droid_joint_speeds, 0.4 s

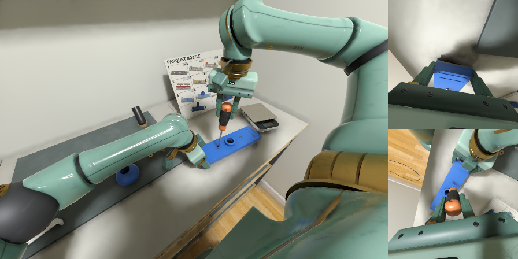R joints 152 72 -116 128 154 -120 151, 386 -316 210, 0 -1 -100, 82 57 0, 31. L joints 90 -14 -90 77 101 -76 14, 400 -241 26, -7 -43 -90, 99 -15 0, 79. Torso joints 213. Base. Head -37 44. Camera 188 -49 450, 57 -43 -70, -60 -80 0

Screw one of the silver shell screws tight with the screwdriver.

[0.02, -0.02, 0.02, -0.02, 0.06, -0.04, -0.05, 0.80, 0.00, 0.00, 0.00, 0.01, 0.00, 0.00, 0.00, 0.37, 0.000, 0.000, 0.000, 0.000, 0.00, 0.00]
